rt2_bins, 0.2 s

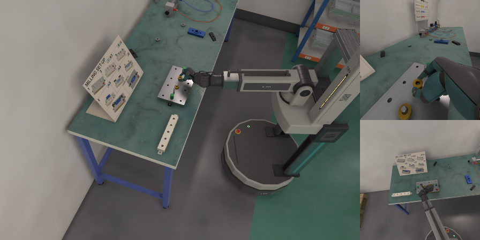R 718 -150 61, 66 -12 -74, -16 -99 2, 5, tips 16 29 122, 15 66 123, 7 33 73, -8 29 66, -17 31 59. Base. Camera 833 1075 1415, -7 -55 -83, -100 1 7

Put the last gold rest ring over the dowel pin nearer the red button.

0 128 128 124 128 128 128 255 128 128 128 129 127 128 128 128 129 128 128 128 128 128 129 128 128 128
